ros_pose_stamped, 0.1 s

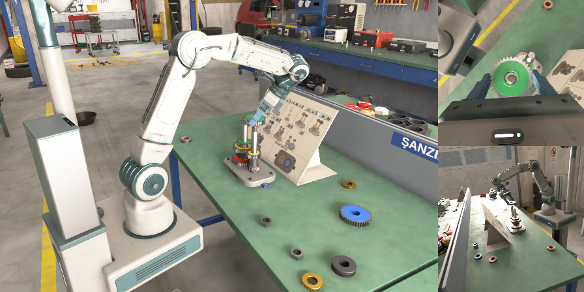R 502 -8 238, -29 49 -82, 86 50 0, 80. Base. Camera -276 -767 644, 56 70 -43, 77 -63 -2
pose: {position: {x: 0.5020, y: -0.0080, z: 0.2380}, orientation: {x: -0.475, y: -0.827, z: -0.149, w: 0.259}}
gripper: {position: 0.0801}
base: {forward: 0.0000, left: 0.0000, turn_left: 0.000}

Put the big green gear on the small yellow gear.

pose: {position: {x: 0.5020, y: -0.0080, z: 0.2329}, orientation: {x: -0.475, y: -0.828, z: -0.150, w: 0.260}}
gripper: {position: 0.0679}
